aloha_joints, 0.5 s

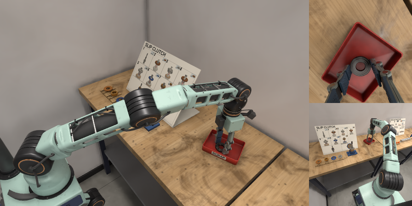R joints 33 61 32 44 -29 80 -170, 656 -249 26, 0 0 -100, -35 -94 0, 50. Torso joints 277. Base. Camera 63 -564 722, 47 63 -61, 80 -60 0
[0.583, 1.072, 0.567, 0.775, -0.500, 1.391, -2.975, 0.37, 0.277, 0.000, 0.000, 0.000]

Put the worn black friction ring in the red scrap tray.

[0.584, 1.074, 0.566, 0.777, -0.500, 1.386, -2.975, 0.44, 0.277, 0.000, 0.000, -0.001]
